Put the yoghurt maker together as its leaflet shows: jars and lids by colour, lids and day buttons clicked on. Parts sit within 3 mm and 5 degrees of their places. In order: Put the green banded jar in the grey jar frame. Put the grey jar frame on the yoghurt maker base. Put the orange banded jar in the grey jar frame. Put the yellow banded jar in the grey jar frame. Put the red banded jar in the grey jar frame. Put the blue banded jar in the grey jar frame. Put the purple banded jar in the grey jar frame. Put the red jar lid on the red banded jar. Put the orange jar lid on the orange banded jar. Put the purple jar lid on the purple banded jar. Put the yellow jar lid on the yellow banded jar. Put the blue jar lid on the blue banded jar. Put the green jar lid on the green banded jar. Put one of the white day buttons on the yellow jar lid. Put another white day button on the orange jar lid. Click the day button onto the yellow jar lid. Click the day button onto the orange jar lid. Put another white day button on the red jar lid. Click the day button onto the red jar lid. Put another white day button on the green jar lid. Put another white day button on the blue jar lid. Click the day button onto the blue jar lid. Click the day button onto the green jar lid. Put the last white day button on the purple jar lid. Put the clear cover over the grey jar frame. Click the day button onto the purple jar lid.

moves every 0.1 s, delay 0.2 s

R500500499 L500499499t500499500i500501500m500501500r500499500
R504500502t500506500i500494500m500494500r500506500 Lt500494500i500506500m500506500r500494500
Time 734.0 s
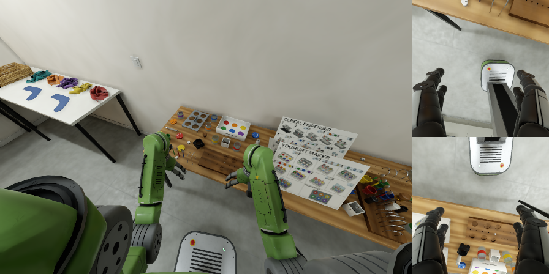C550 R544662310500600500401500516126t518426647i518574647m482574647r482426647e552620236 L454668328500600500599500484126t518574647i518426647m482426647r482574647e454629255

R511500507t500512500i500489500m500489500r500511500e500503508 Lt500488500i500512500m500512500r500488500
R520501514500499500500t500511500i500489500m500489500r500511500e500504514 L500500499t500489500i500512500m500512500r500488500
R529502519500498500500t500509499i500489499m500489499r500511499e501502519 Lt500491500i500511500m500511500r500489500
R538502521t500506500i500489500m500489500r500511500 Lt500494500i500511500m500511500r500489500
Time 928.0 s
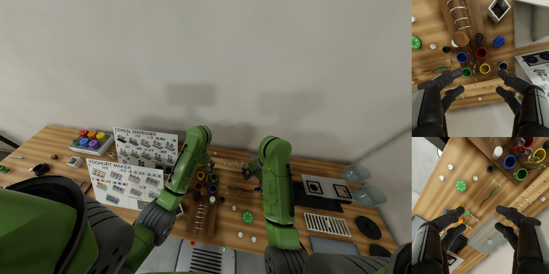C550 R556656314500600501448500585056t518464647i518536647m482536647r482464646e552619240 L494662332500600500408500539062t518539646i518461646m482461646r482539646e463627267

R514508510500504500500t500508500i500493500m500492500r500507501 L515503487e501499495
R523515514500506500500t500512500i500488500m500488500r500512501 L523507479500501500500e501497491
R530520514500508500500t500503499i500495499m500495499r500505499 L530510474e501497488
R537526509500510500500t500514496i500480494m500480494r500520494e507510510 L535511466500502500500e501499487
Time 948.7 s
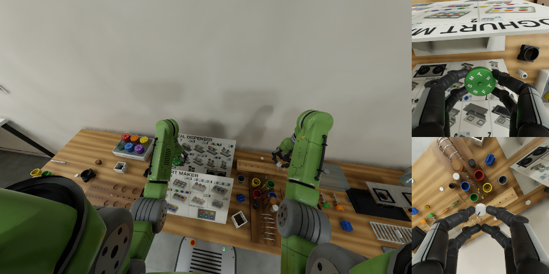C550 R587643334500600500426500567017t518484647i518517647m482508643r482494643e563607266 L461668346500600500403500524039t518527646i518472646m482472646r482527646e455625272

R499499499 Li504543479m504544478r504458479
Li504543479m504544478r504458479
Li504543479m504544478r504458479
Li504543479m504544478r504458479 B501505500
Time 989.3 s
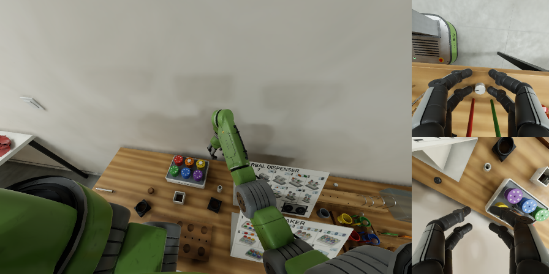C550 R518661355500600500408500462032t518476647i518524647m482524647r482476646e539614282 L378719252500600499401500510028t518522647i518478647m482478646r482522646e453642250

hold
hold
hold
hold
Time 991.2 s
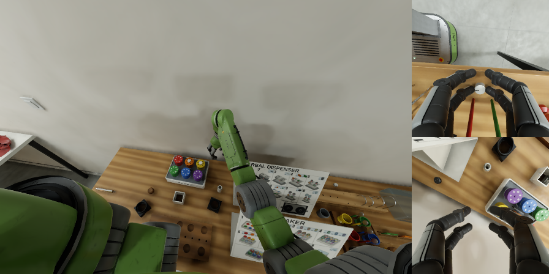C550 R518661355500600501408500462032t518476647i518524647m482524647r482476646e539614282 L377719252500600500401500510015t518515646i518485646m482482647r482518647e453642250

L501495499t500495498i500507497m500511496r500490496
L501489499
L500480499
L501473499500499500500r500490497
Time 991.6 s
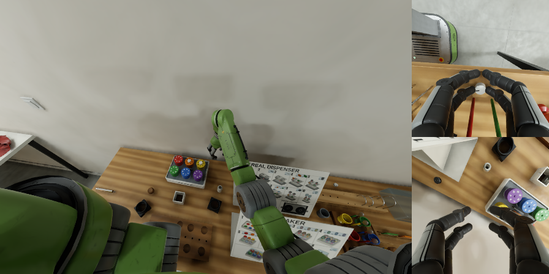C550 R518661355500600500408500462032t518476647i518524647m482524647r482476646e539614282 L378718252500600500401500510001t518510644i518493643m482484646r482517646e453642250

L500464495500495500500
L501457492500492499500
L501449494500489499500
L502446501501487500500
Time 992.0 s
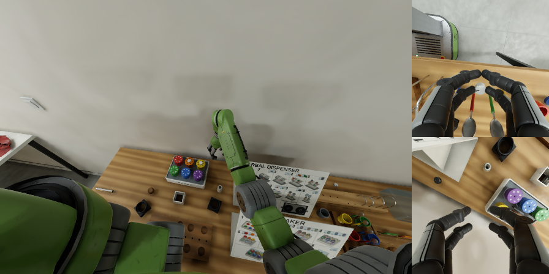C550 R518662355500600500408500462032t518476647i518524647m482524647r482476646e539614282 L378703250500600499400500504000t518509644i518494643m482484646r482517646e455639250

L504453518500487500500
L507464536500487499500
L510480549500487499500
L512493555501487499500
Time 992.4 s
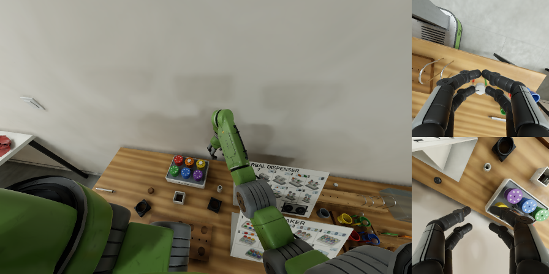C550 R518661355500600501408500462032t518476647i518524647m482524647r482476646e539614282 L379684257499600499401499486000t518509644i518494643m482484646r482517646e455634250

L513503556501487499500
L515506556501487499500
L518508556501487499500
L520509555501487500500
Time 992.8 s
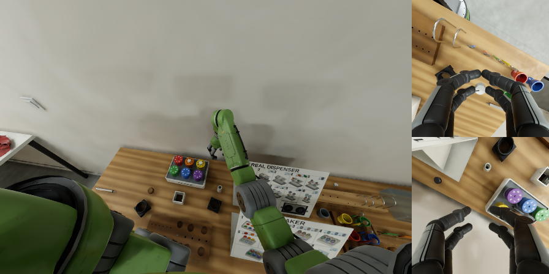C550 R518662355500600501408500462032t518476647i518524647m482524647r482476646e539614282 L384683280500600499405500468000t518509644i518494643m482484646r482517646e453636251

L523509553501486500500
L526508552501486500500
L530506551501487500500
L533505549502487500500
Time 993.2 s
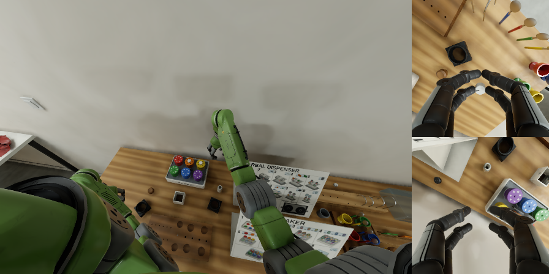C550 R518661355500600501408500462032t518476647i518524647m482524647r482476646e539614282 L393687302500600499413499450000t518509644i518494643m482484646r482517646e450639254

L537503546502487499500
L540502544501487499500
L542500541501487499500
L544499540501487500500
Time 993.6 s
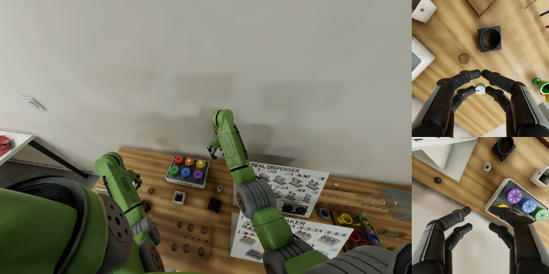C550 R518661355500600501408500462032t518476647i518524647m482524647r482476646e539614281 L407689322500600499424499435000t518509644i518494643m482484646r482517646e449641259

L546498538501487500500
L547497537501487499500
L547497537501487499500
L546496538501487499500
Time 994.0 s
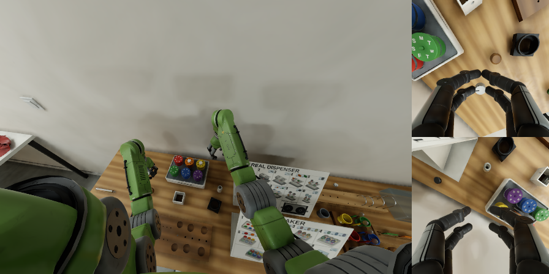C550 R518661355500600501408500462032t518476647i518524647m482524647r482476646e539614281 L425688338500600499437499422000t518509644i518494643m482484646r482517646e449642267

L545497539501486499500
L542497537501487499500
L528498525501492500500
L513498511
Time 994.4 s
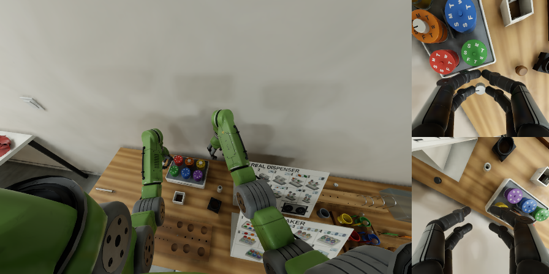C550 R518662355500600501408500462032t518476647i518524647m482524647r482476646e539614281 L443687354500600499453499412000t518509644i518494643m482484646r482517646e451640279

L508499506501498499500
L511499510501496499500
L518499519500494500500
L522499525500493500500
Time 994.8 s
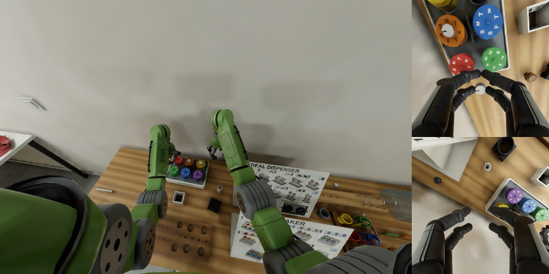C550 R518661355500600501408500462032t518476647i518524647m482524647r482476646e539614281 L448687359500600500458500409000t518509644i518494643m482484646r482517646e452639283

L516499519501495500500
L507500507
L502499499
hold
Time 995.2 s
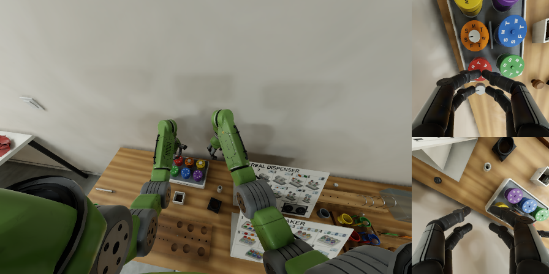C550 R518662354500600500408500462032t518476647i518524647m482524647r482476646e538614280 L454687366500600500464500407000t518509644i518494643m482484646r482517646e454637289

hold
hold
hold
hold
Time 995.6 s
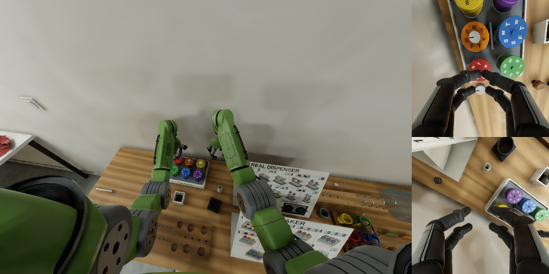C550 R518661355500600501408500462032t518476647i518524647m482524647r482476646e539614281 L454687367500600500464500407000t518509644i518494643m482484646r482517646e454637290

hold
hold
L511501494500501500500
L520504492500502500500
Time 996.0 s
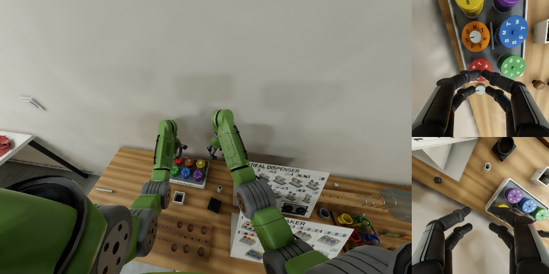C550 R518662355500600500408500462032t518476647i518524647m482524647r482476646e539614281 L454687366500600500464500407000t518509644i518494643m482484646r482517646e454637289

L517509493500502500500
L507513497
L501513499
L500509500500500500500
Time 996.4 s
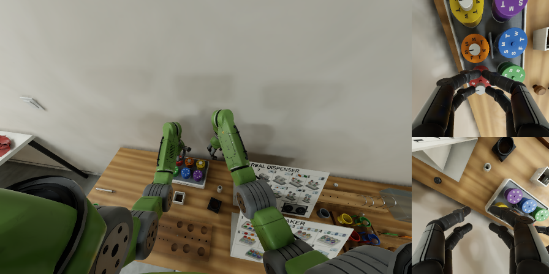C550 R518661355500600501408500462032t518476647i518524647m482524647r482476646e538614281 L459691365500600500462500407000t518509644i518494643m482484646r482517646e456638288

L500505499
L500503498
L500502498
hold
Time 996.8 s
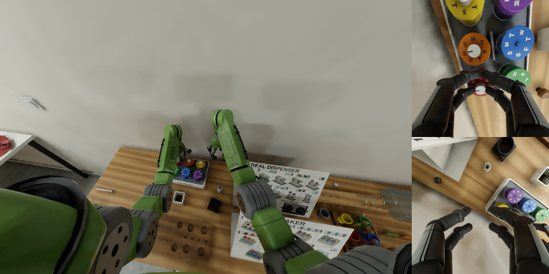C550 R518662355500600500408500462032t518476647i518524647m482524647r482476646e539614281 L459694364500600500462500407000t518509644i518494643m482484646r482517646e456639287

hold
hold
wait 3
Lt500501500i500499501m500509497r500491497
Lt500505502i500493503m500503499r500496499
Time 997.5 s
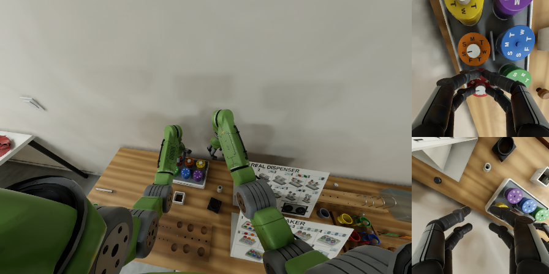C550 R518661355500600501408500462032t518476647i518524647m482524647r482476646e539614281 L459695365500600500462500407000t518509644i518494643m482484646r482517646e456639288

Lt500510502i500488503m500497500r500502500
Lt500511502i500487502m500495500r500504500
Li500491501m500495500r500504500
Li500495501
Lm500499500r500501500
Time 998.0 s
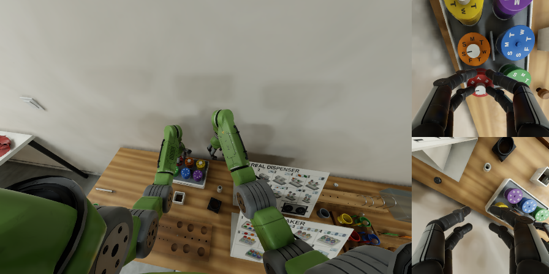C550 R518661355500600501408500462032t518476647i518524647m482524647r482476646e539614281 L459695365500600500462500407021t518519646i518482646m482481646r482519646e456639287

hold
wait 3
L501496499
L501492499
L501489499
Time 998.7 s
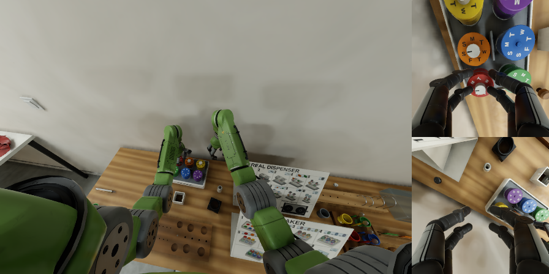C550 R518661355500600500408500462032t518476647i518524647m482524647r482476646e539614281 L459695364500600500462500407026t518521646i518479647m482479646r482521646e456639287

L500489498
L498492494
L496495490
L496498488
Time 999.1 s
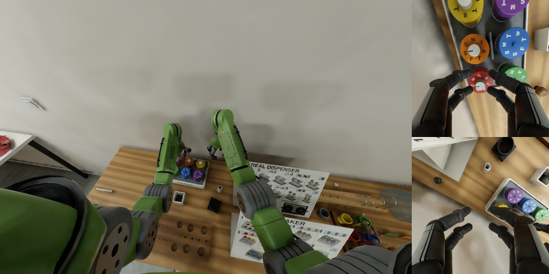C550 R518661355500600500408500462032t518476647i518524647m482524647r482476646e539614281 L459691364500600500462500408026t518521646i518479647m482479646r482521646e456639287

L496500488
L498503492
L499503497
L500504499
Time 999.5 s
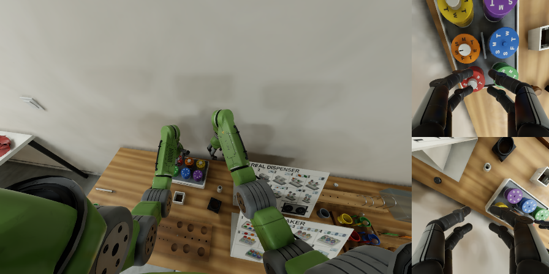C550 R518661355500600500408500462032t518476647i518524647m482524647r482476646e539614281 L457690360500600500462500407026t518521646i518479647m482479646r482521646e455640284

L501505499
L501505499
L501505498
L500505497m500499501
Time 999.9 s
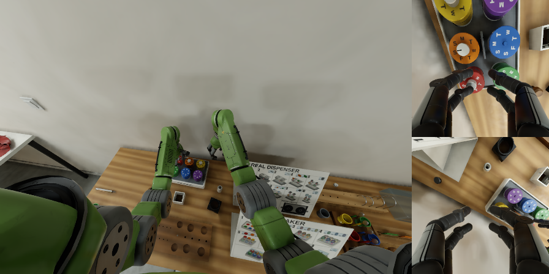C550 R518661355500600500408500462032t518476647i518524647m482524647r482476646e539614281 L457692360500600500462500407026t518521646i518479647m482480645r482521646e455640283

L500505497m500498502
hold
Lm500497503
hold
hold
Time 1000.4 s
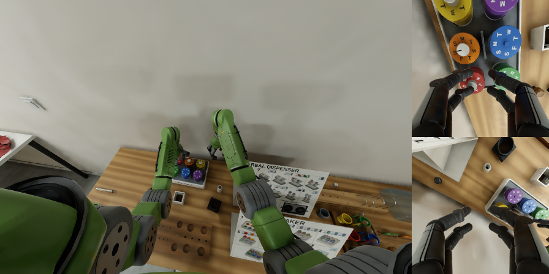C550 R518661355500600501408500462032t518476647i518524647m482524647r482476646e538614282 L457692361500600501462501408026t518521646i518479647m482481645r482521646e455641283

R507494497 L500500497t500501500i500499500m500494503r500501500
R515487495499500500500 L500495497
R525479492499499500500 L503486496499502500500m500494503
R532474489 L508478495499506500500m500497501
R539469484 L518474490500510500500m500501499
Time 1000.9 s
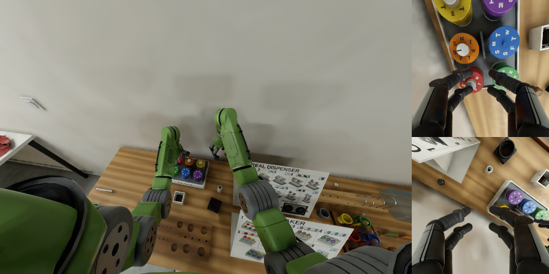C550 R522658353500600500408500461032t518476647i518524647m482524647r482476646e540613280 L457691360500600500462500408028t518522646i518478647m482477648r482522646e455640283

R543469481500499500500 L528474485500514500500m500503498
R547476478 L536474480500517500500
R549486478499499499500 L540475478499519500500
R539494484 L543476476499520500500
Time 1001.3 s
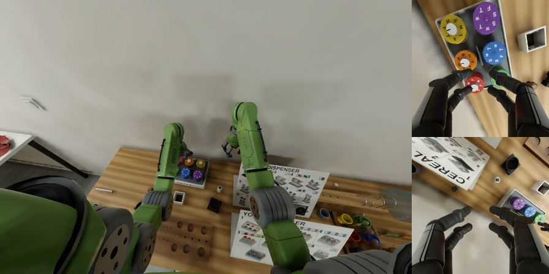C550 R540645346499600501408500460032t518476647i518524647m482524647r482476646e548606273 L467680355500600501445501417028t518522646i518478647m482478647r482522646e458638280

R527497490 L543478476499520500500
R526497491499499499500e508503496 L543480477499521500500
R530496489 L544481477499521500500
R521498491 L545482476500520500500
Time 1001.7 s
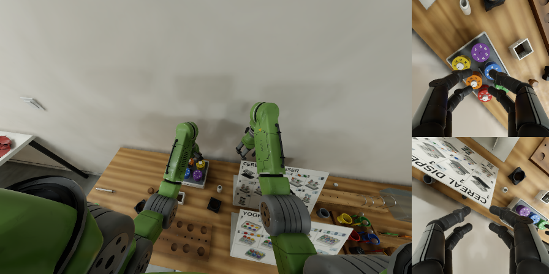C550 R554644341500600500409500459032t518476647i518524647m482524647r482476646e552606268 L485671345499600500423500436028t518522646i518478647m482478647r482522646e463635276

R508499495 L546483475500520499500
L546482476499520499500
R499499499 L543483479499519499500
L531487484499514500500
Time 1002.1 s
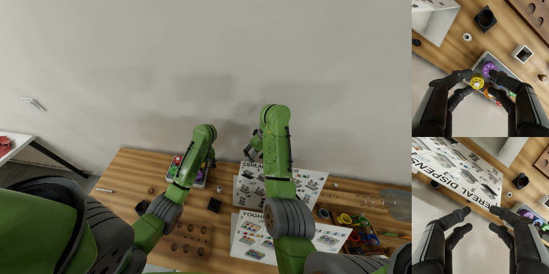C550 R560644340500600500409500459032t518476647i518524647m482524647r482476646e554606267 L504664336499600501408500461028t518522646i518478647m482478647r482522646e468629274

L521490489500510500500
L519488489500510499500
L522485487500511499500
L515488489500508499500
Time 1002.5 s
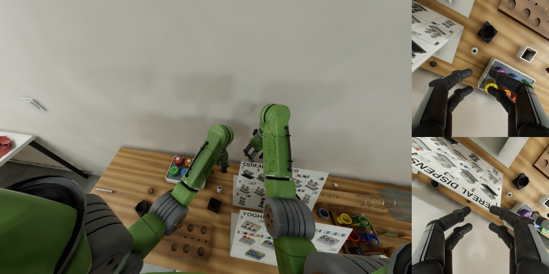C550 R560644339500600499409500459032t518476647i518524647m482524647r482476646e554606267 L515659330499600500402499478028t518522646i518478647m482478647r482522646e472624273

L506495495
hold
hold
hold
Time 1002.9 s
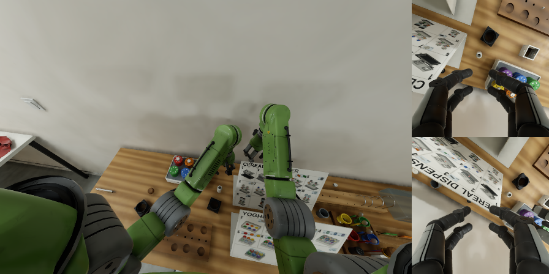C550 R560644340500600499409500459032t518476647i518524647m482524647r482476646e554606267 L520656328500600501401500485028t518522646i518478647m482478647r482522646e473622273

hold
L498500499
R498499499
hold
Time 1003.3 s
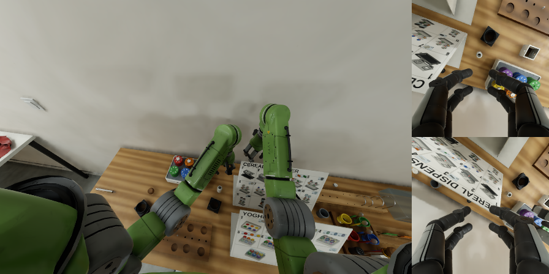C550 R560644339500600499409500459032t518476647i518524647m482524647r482476646e554606267 L520656328500600500401500485028t518522646i518478647m482478647r482522646e473622273

R499500499
hold
hold
B500499500
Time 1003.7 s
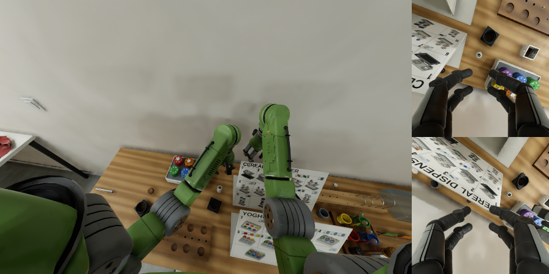C550 R559644340500600499409500459032t518476647i518524647m482524647r482476646e554606267 L519656328500600500401500485028t518522646i518478647m482478647r482522646e473622273

B499495500
B498490500
B497484500
B497479500
B496473501
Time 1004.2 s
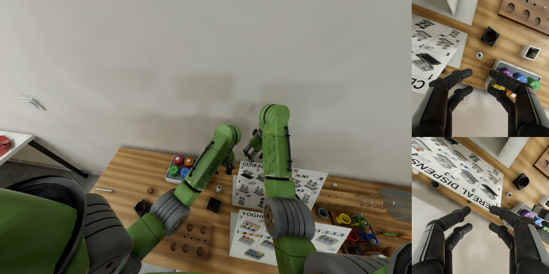C550 R560644339501600499409500459032t518476647i518524647m482524647r482476646e556606266 L520656328500600500401500485028t518522646i518478647m482478647r482522646e475622272

B495468501
B494463500
B493458500
B492454501
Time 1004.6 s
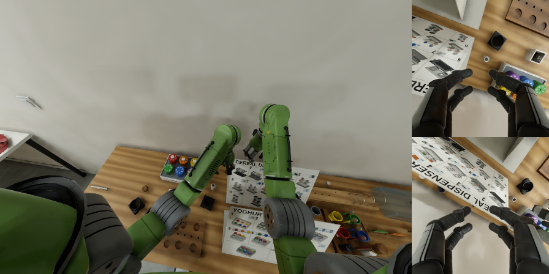C550 R560644339501600499409500459032t518476647i518524647m482524647r482476646e556606266 L520656328500600500401500485028t518522646i518478647m482478647r482522646e476622272

R501499498 B491450501
L501499498 B491447500
B491443500
B490440501
